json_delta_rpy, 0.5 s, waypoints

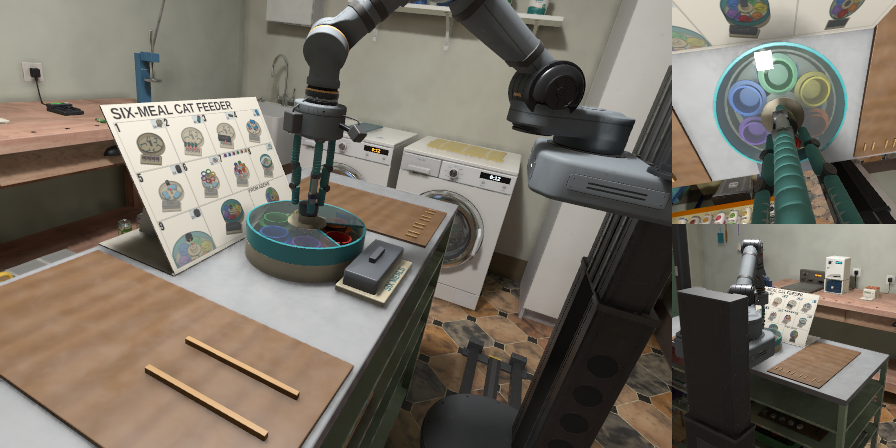R 556 302 124, 1 0 -100, 56 -83 0, 47. Base. Camera 223 1006 409, 33 -86 -39, -91 -40 13

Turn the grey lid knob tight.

{"arm": {"position": {"x": -0.1, "y": -0.5, "z": 0.1}, "rotation": {"roll": -0.4, "pitch": 0.1, "yaw": 62.2}}, "base": {"forward": 0.0, "left": 0.4, "turn_left": 0.0}}
